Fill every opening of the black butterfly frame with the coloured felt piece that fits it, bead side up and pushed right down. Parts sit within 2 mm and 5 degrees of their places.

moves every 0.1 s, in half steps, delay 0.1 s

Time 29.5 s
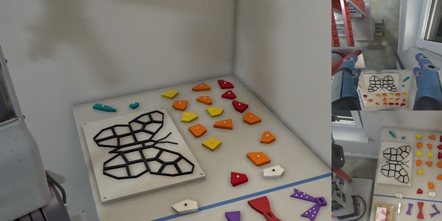C532 R378586454500600500469500595126t518426647i518574647m482574647r482426647e433516378

hold
R510498502
R525496507
R557494514499500502500
R591492522498500504500
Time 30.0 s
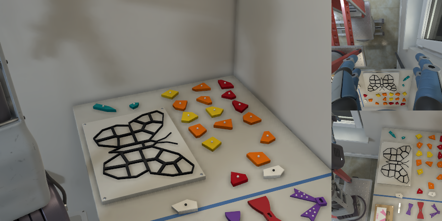C532 R381585455500600500469500595126t518426647i518574647m482574647r482426647e433516377

R616494528498500506500
R627498529498500506500
R630506528498500506500
R630512526499502506500
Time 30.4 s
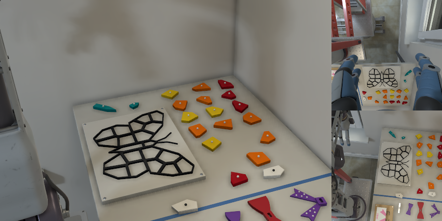C532 R404585461495600498469500595126t518426647i518574647m482574647r482426647e438515374

R629520523498502506500
R628526521498500506500
R627534518498500506500
R627540518498500506500
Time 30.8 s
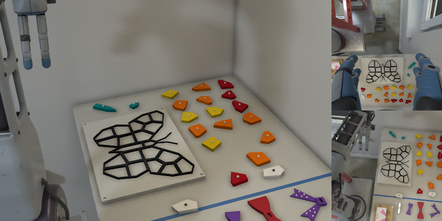C532 R430589465490599497469500595126t518426647i518574647m482574647r482426647e441515373

R626544515498500506500
R623550514498500506500
R615552511498500506500
R607552509498500504500
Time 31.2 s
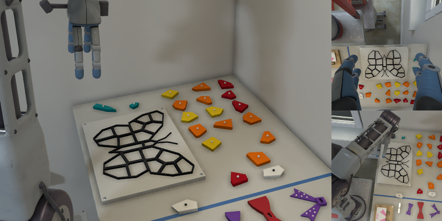C532 R455598468485599495470500595126t518426647i518574647m482574647r482426647e445516379

R586542507
R558530503500500500500
R530516502
hold
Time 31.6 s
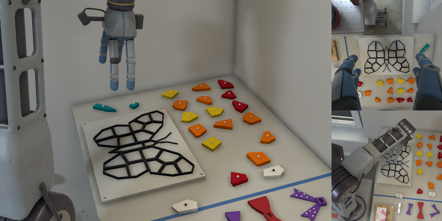C532 R470606469483598495469500595126t518426647i518574647m482574647r482426647e450517387

R502502501
hold
hold
hold
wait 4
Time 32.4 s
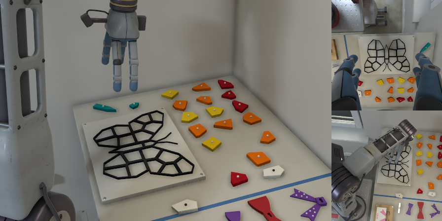C532 R471606469483598495470500595126t518426647i518574647m482574647r482426647e450518387

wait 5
R509500504t500502500i500498500m500498500r500502500
R522502510t500505500i500495500m500495500r500505500
R544504519500502500500t500509500i500492500m500492500r500508500
R559508525t500510500i500490500m500490500r500510500
R570512530502504496500t500510500i500490500m500490500r500510500
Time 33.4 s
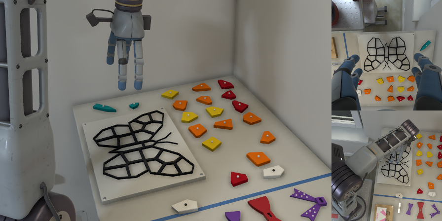C532 R475606471483598495470500595121t518432647i518568647m482568647r482432647e452518390

R572518531501506494500t500507500i500489500m500489500r500511500
R572524529501508494500t500506500i500489500m500489500r500511500
R571532528502510494500t500505500i500489500m500489500r500511500
R567536527502510494500t500506500i500489500m500489500r500511500
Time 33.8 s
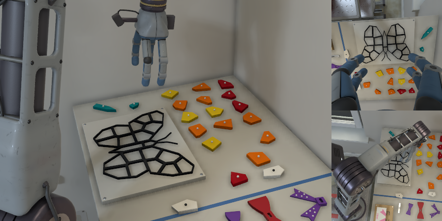C532 R489610477486599496474501596097t518442647i518555647m482555647r482445647e459522398

R565540526503510493500t500507500i500489496m500489496r500511496
R563546525501508492500t500508499i500489491m500489491r500511491
R560550524501508492500t500508499i500489487m500489487r500511487
R554556521501508494500t500509495i500490487m500490487r500510487
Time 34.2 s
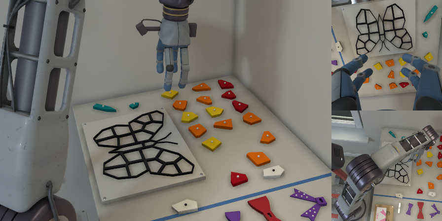C532 R503618482490599498480500598074t518451647i518541643m482541643r482459643e465526405

R550560520502510494500t500509492i500490492m500490492r500510492
R547564518502510494500t500509489i500490496m500490496r500510496
R540568517501510492500t500509488i500490499m500490499r500510499
R536570513501508492500t500509492i500489500m500489500r500511500
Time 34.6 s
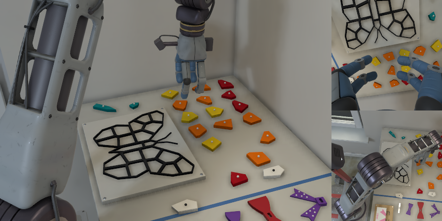C532 R513630487493600499486500599049t518463639i518528631m482528631r482472631e472531413

R532574512501508494500t500508496i500495500m500495500r500505500
R526576509501508494500t500507499i500495500m500495500r500505500
R520578509501508494500t500506500i500496500m500496500r500504500
R514574504500506496500t500506500
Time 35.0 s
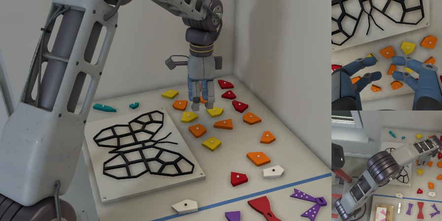C532 R520644489498600499492500600030t518473631i518519631m482519631r482481631e477537419

R510568502501504498500t500506500
R504550502501502498500t500506500
R502534501t500505500
Rt500500499i500498499m500498499r500502499
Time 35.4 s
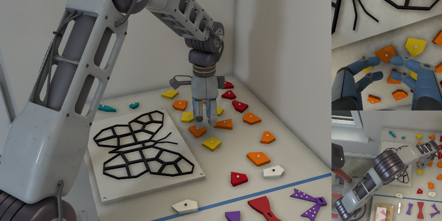C532 R522658490500600500495500600019t518481631i518516631m482516631r482484631e481542424

R500506500t500502499i500495498m500495498r500505498
Rt500501500i500499500m500499500r500501500
Rt500502500i500499500m500499500r500501500
Rt500502501i500502501m500502501r500498501
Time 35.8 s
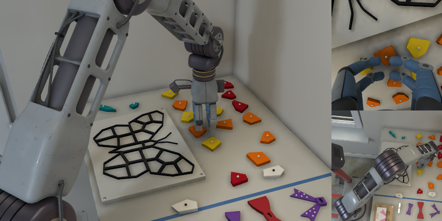C532 R522660490500600500495500600013t518483630i518513630m482513630r482487630e481543425

Rt500501500
hold
Ri500501500m500501500r500499500
hold
R500502500
R500508500
R500512500
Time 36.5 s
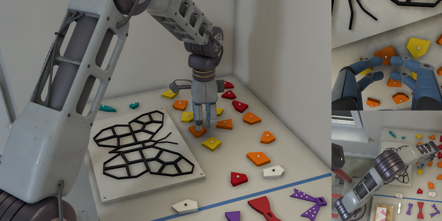C532 R522660490500600500495500600014t518485630i518515631m482515631r482485631e481543425

R500512500
R499512502
R499512502
R500512500
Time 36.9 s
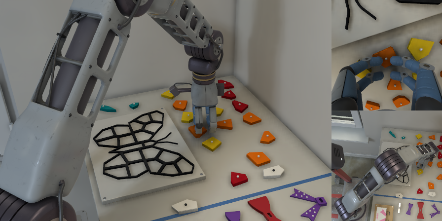C532 R522663490500600500495500600014t518485630i518515631m482515631r482485631e482544426

R500512500
R502510501
R500498500
Rt500500501i500501501
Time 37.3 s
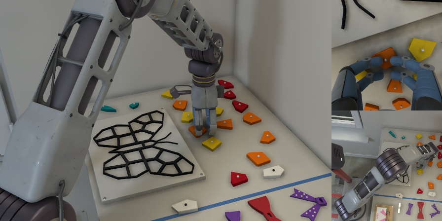C532 R522664490500600500495500600013t518485630i518514630m482515631r482485631e482545427

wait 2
R500500500
hold
Rt500503500i500498500m500498500r500502500
Rt500505500i500495500m500495500r500505500
R502502501
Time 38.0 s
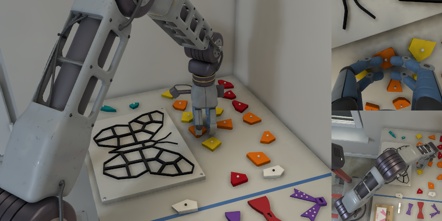C532 R522664490500600500495500600013t518486631i518515631m482515630r482485630e482544426

Rt500504500i500495500m500495500r500505500
Rt500503500i500495500m500495500r500505500
Rt500503500i500495500m500495500r500505500
Rt500498500i500495500m500495500r500505500
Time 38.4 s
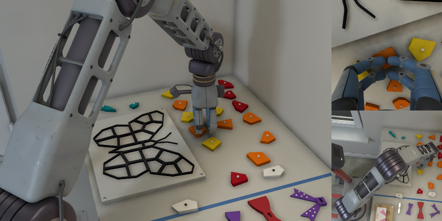C532 R523664490500600500495500600002t518491631i518509630m482509631r482491631e482545427

Rt500500499i500498499m500498499r500502499
Rt500503498i500496497m500496497r500504497
Rm500496496r500504496
Rt500505498i500496498m500495497r500505497
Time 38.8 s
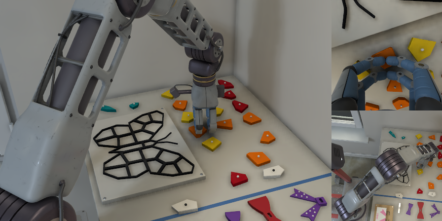C532 R523664490500600500495500600000t518490630i518507630m482506631r482494631e482545427

Ri500495497m500495497r500505497
hold
Ri500494497
hold
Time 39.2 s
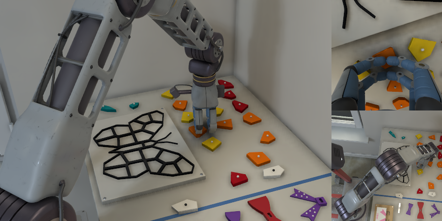C532 R523664490500600500495500600000t518492630i518507630m482506630r482494630e482545427

hold
R500486500
R495468496
R477450477502502501500
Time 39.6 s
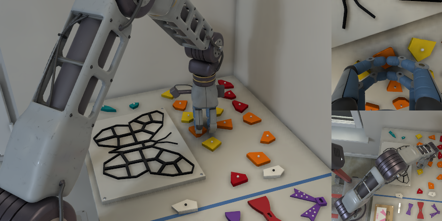C532 R522663490500600499495500600000t518492630i518507631m482506630r482494630e482544426

R455446452500506500500
R435462428500510500500
R424486415500512500500
R418498408500512500500
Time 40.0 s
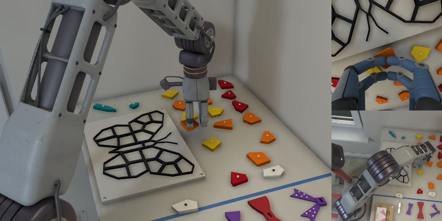C532 R515654482500600500499500600000t518492630i518508631m482506630r482494630e475535417

R415500409500512500500
R415500409499514502500
R417500410499514502500
R424504415497510501500
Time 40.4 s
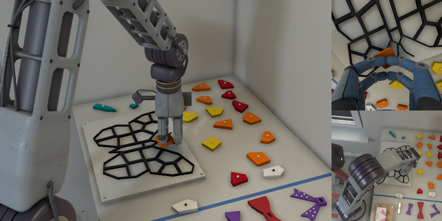C532 R498654464500600501508499600000t518492630i518508631m482506630r482494630e465525404

R432510425498508499500
R453518447
R471518470
R490516489499500502500
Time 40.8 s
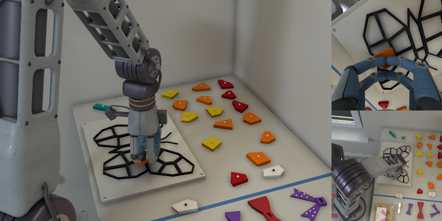C532 R485656449501600501514499599000t518492630i518507631m482506630r482494630e457520395

hold
hold
hold
hold
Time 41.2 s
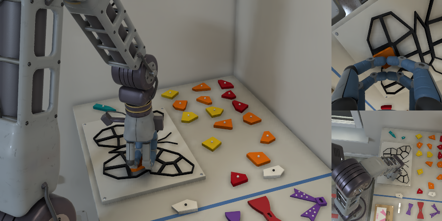C532 R483658447500600500514500599000t518492630i518507631m482506630r482494630e457520395

R500502500500502500500
R500506500t500502499i500493496
R498512499500502500500
R499516502
R499516502
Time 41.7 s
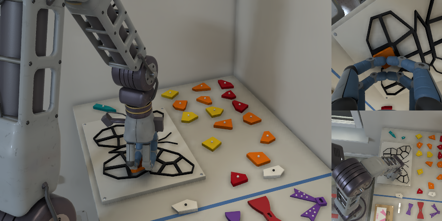C532 R483659447500600500515500599000t518492630i518507631m482506630r482494630e458521396

R500512500
R501508498
hold
R500504500
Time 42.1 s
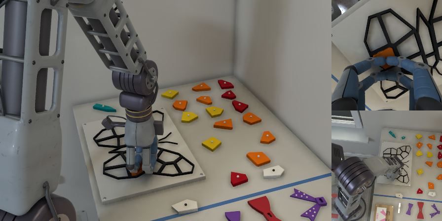C532 R483661448500600500516500599000t518492630i518507630m482506630r482494630e459522398

hold
hold
R501500498t500501500i500497498m500497499r500503499
R501498498t500499500i500499500m500499500r500501500
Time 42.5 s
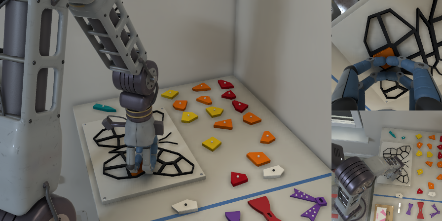C532 R483661448500600500516500599000t518492630i518507630m482506630r482494630e459522398

Ri500501500m500501500r500499500
R500498500t500499500
Rt500499500i500502500m500501499r500499499
Rt500498500i500502500m500501500r500499500
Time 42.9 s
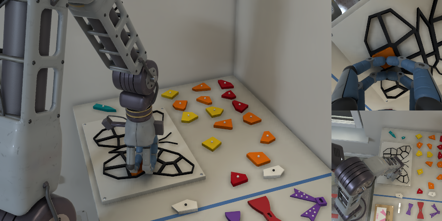C532 R483661447500600500516500599001t518491630i518507630m482507630r482493630e459521398

Rt500495500i500506500m500506500r500494500
Rt500495500i500506500m500507500r500493500
Ri500505500m500506500r500494500
hold
